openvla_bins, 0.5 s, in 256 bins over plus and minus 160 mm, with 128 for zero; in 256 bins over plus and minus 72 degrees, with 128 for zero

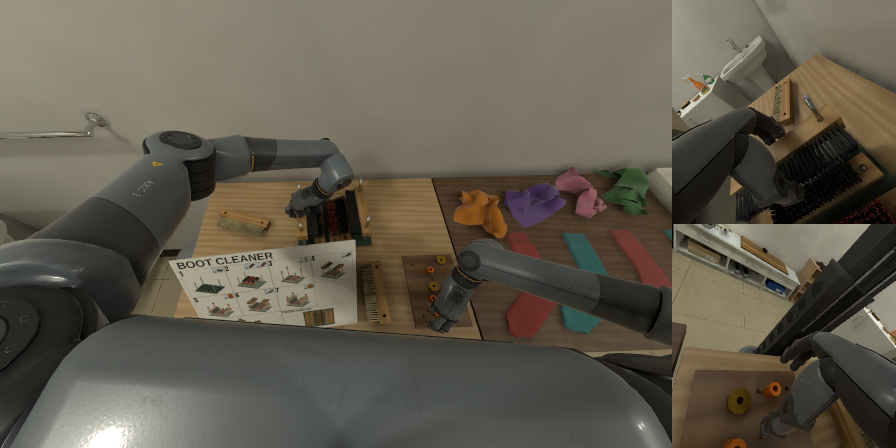R 303 252 653, 0 50 87, -55 73 -42, 78, tips 17 -1 123, 28 94 125, 6 94 125, -13 41 67. L -99 -43 766, 0 49 87, 99 -9 5, 60, tips 17 -9 124, 27 -85 125, 6 -85 124, -13 -42 57. Base. Head 4 60. Camera 743, 0 -50 -87

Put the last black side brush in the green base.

128 128 128 128 128 128 208 128 128 128 128 128 128 128 128 128 128 128 128 128 134 139 128 128 128 119 128 128 128 128 128 128 128 128 128 128 128 128 128 128 128 128 128
